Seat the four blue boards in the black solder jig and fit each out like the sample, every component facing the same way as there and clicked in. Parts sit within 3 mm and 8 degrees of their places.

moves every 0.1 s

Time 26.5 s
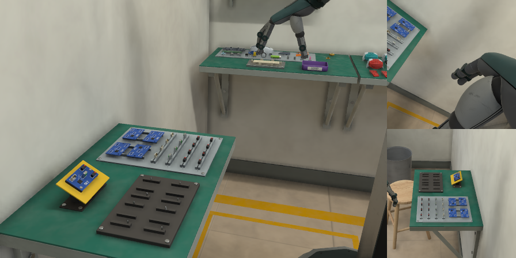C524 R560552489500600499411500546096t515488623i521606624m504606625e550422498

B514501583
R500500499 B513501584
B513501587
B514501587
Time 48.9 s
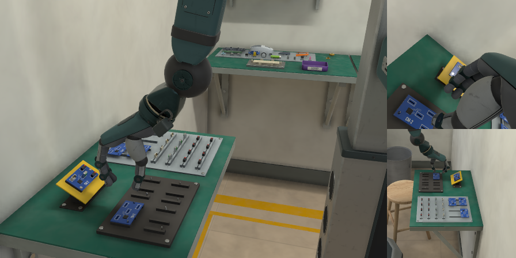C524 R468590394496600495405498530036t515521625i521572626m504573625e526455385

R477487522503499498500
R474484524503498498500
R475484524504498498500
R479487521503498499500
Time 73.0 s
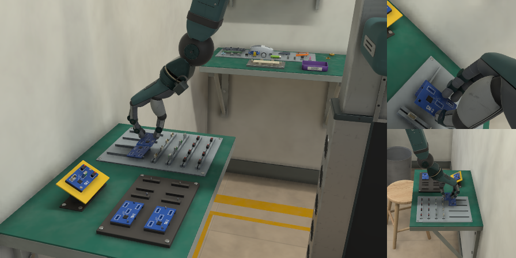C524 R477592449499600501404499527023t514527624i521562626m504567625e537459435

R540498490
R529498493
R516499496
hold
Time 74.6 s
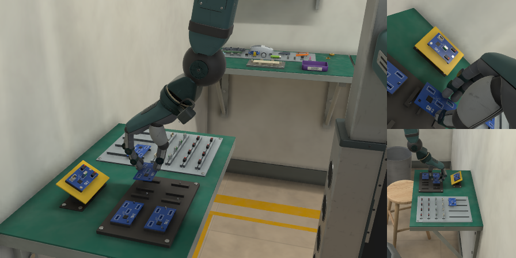C524 R478592411500600501404500527023t514527624i521562626m504567625e530454400

hold
hold
hold
hold
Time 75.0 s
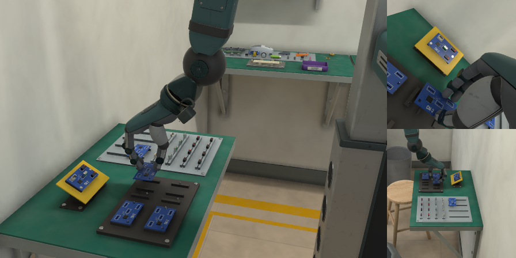C524 R478592411500600501404500527023t514527624i521562626m504567625e530454400

hold
hold
hold
hold
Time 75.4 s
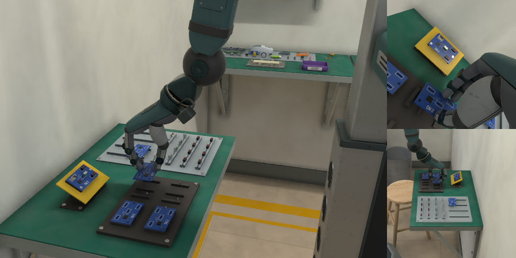C524 R478592411500600501404500527023t514527624i521562626m504567625e530454400

R498509500498503501500
R497517500496505502500
R498517499497504502500
R499511499
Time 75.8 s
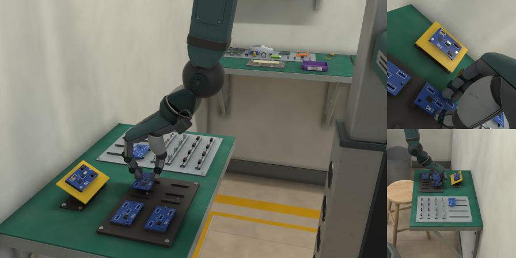C524 R477597411498600497405499532023t514527624i521562626m504567625e528459400

R500505500
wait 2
R500500500
hold
R500501500
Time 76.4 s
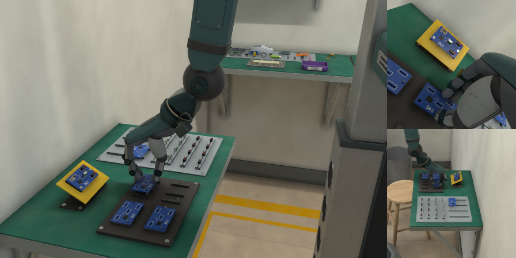C524 R477598411498600497405499532023t514527624i521562626m504567625e527460401

R500502500
R500504500
R500505501
R500505501
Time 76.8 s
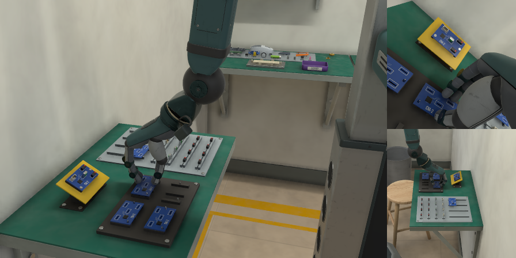C524 R477600411498600497405499532022t514527624i521562626m504567625e526462401

R501504500
hold
R500501500
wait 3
Rt501503499i500499499m500501500
Rt500498500i500505500m500504500
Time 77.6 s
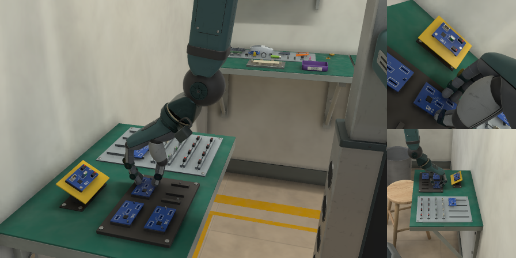C524 R477601411498600497405499532023t515527624i521562626m504567625e526463401

Rt500494500i500509500m500505500
R500501500i500510500
Rt500494500
Rt500495500i500502500
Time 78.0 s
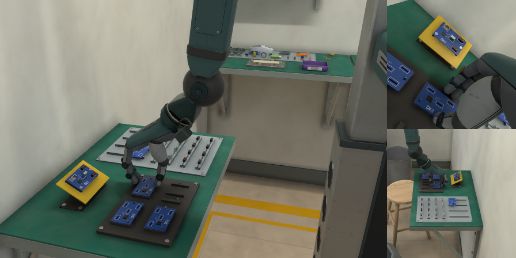C524 R477601411498600497405499532035t515522624i521572625m504572625e526463401

hold
R500499500t501499500
R500495500t500501500
R500489500
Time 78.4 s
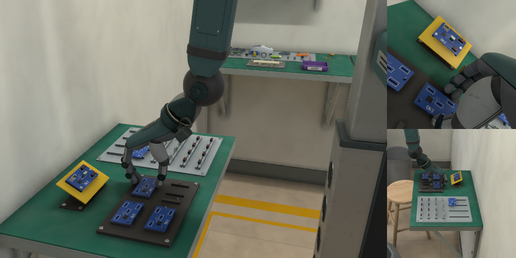C524 R477600411498600497405499532037t515520624i521572625m504572625e526462401

R500481500
R498475501t500501500
R488479505501499499500
R477488509502497499500
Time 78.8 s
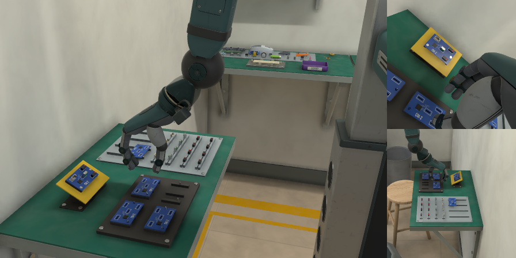C524 R475592412498600498405499532036t515521624i521572625m504572625e530455400

R470493512503496498500
R471495512502497498500
R482496508
R494498503501499500500
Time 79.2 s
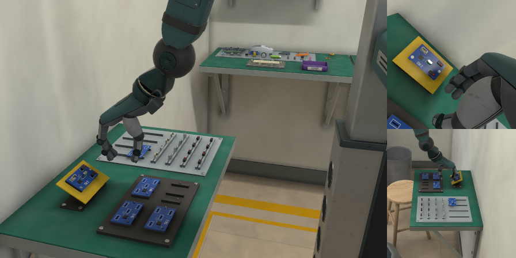C524 R465589416501600501404501528036t515521624i521572625m504572625e529457401

hold
hold
B499500500
B491500500
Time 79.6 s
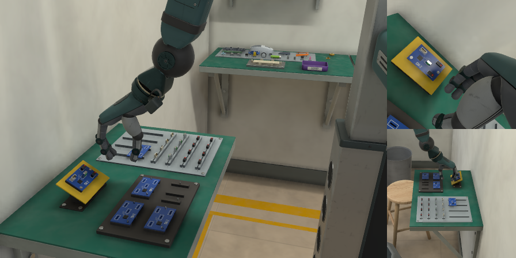C524 R465589417501600501404500527036t515521624i521572625m504572625e529457401

B477500500
B462500501
B450500501
B444500501
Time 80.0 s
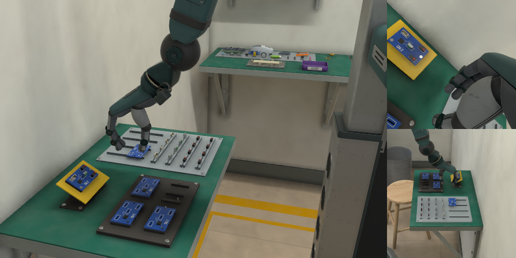C524 R468589430501600501404500527036t515521624i521572625m504572625e533457414

R500500499 B444500501
B450500501
B461500500
B476500500
